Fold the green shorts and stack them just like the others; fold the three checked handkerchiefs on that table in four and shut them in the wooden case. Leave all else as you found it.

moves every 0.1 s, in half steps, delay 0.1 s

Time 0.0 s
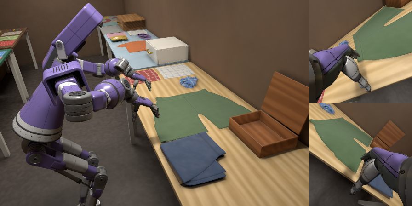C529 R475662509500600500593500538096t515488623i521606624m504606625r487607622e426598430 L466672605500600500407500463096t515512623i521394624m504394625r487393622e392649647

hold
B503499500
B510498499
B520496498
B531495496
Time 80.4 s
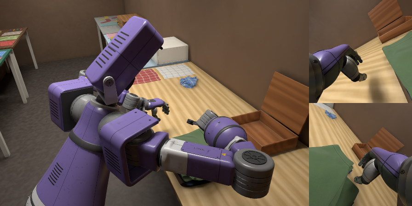C529 R556664461511599513562483577040t515519624i521574626m504574626r488575622e549612362 L498668522530593522425538445041t515481624i521425625m504425625r487425621e402621541

B504517497
B504518496
B505519496
B505520495
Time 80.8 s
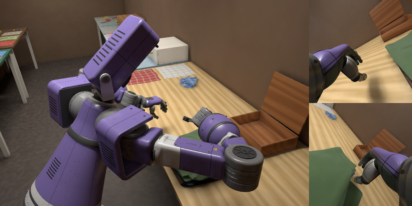C529 R552664466511599513563483576040t515519624i521574626m504574626r488575622e544612368 L495668528530593522425538446041t515481624i521425625m504425625r487425621e399621548

B505521495
B505522495
B506523495
B506524495
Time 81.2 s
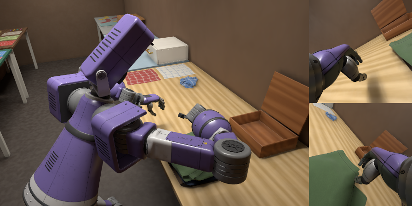C529 R548664473511599513564483575040t515519624i521574626m504574626r488575622e538612375 L492668535531593522424538447041t515481624i521425625m504425625r487425621e397621557

B506525495
B506526494
B507527493
B507528494
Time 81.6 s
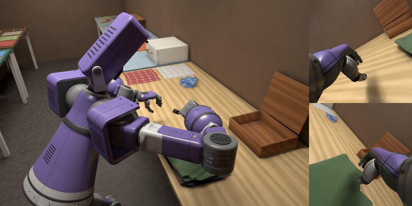C529 R544664481511599513565483574040t515519624i521574626m504574626r488575622e532612383 L488668544531593521423538449041t515481624i521425625m504425625r487425621e393621568

B507529494
B507530493
B507531493
B508531493
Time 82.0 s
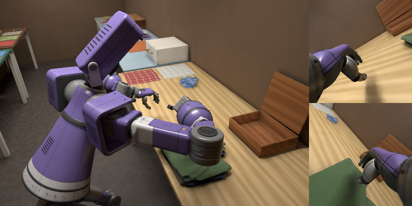C529 R538664490511599512566483573040t515519624i521574626m504574626r488575622e525612393 L484668554532593520422538450041t515481624i521425625m504425625r487425621e390621580

B508532493
B508533493
B508534492
B509535492
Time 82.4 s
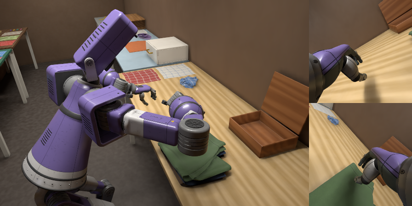C529 R533664501512599512568483571040t515519624i521574626m504574626r488575622e517612404 L480668566532593520421538452041t515481624i521425625m504425625r487425621e386621595

B509534492
B509535492
B509537492
B508536492
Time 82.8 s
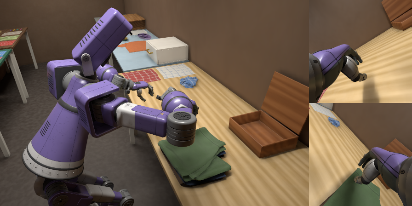C529 R527664512512599512570483570040t515519624i521574626m504574626r488575622e508612416 L476668579532593519420538454041t515481624i521425625m504425625r487425621e383621610

B509537492
B509537492
B509538491
B510539491
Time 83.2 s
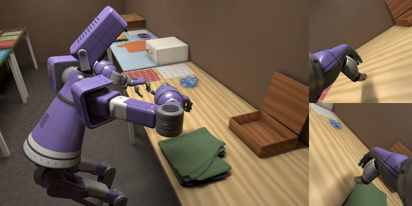C529 R521664525512599512572483568040t515519624i521574626m504574626r488575622e500612428 L472668592533593518418538456041t515481624i521425625m504425625r487425621e379621626

B510539491
B510539491
B509539492
B510540491
